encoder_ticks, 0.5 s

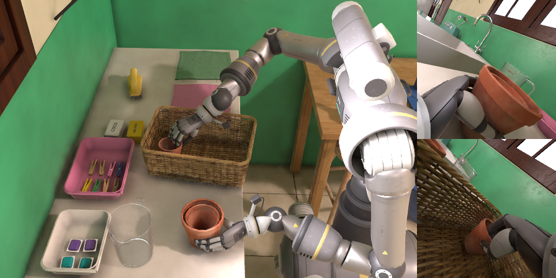R joints 83 56 -95 109 -160 29 -126, 632 -146 80, 36 10 -93, 75 56 35, 0, tips 15 39 100, 18 53 106, 3 49 104, -9 52 103, -23 70 92. L joints -2 18 -21 118 -58 -44 153, 539 176 51, 90 -38 -21, -39 -92 0, 81, tips 9 14 102, 19 -92 101, 4 -88 105, -10 -86 102, -23 -84 88. Torso joints 228. Camera 506 970 1077, 2 -76 -65, -100 -4 0
2993,2684,971,3284,228,2373,615,0,15,39,100,18,53,106,3,49,104,-9,52,103,-23,70,92,2027,2252,1812,3390,1384,1548,3783,81,9,14,102,19,-92,101,4,-88,105,-10,-86,102,-23,-84,88,228

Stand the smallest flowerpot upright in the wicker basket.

2898,2671,1053,3256,220,2366,569,0,14,63,84,16,32,97,4,41,101,-9,46,101,-24,70,92,2028,2251,1811,3387,1385,1548,3782,76,8,-9,105,19,-66,106,4,-72,105,-10,-79,103,-23,-85,87,229
